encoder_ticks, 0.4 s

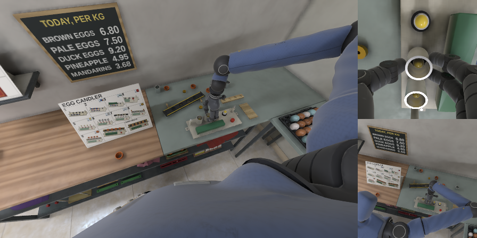R joints 93 57 -118 122 -67 -11 -33, 574 -341 63, -2 1 -100, -100 -8 2, 33, tips 0 -29 176, 15 27 178, -15 27 178. Torso joints 805. Base. Head -14 56. Camera 124 -25 789, 54 -13 -83, -25 -97 0
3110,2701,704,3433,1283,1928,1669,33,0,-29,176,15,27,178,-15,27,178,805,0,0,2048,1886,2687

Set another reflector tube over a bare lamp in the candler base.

3127,2701,717,3440,1262,1948,1687,42,0,-34,177,15,33,178,-15,32,178,805,0,0,2048,1886,2687
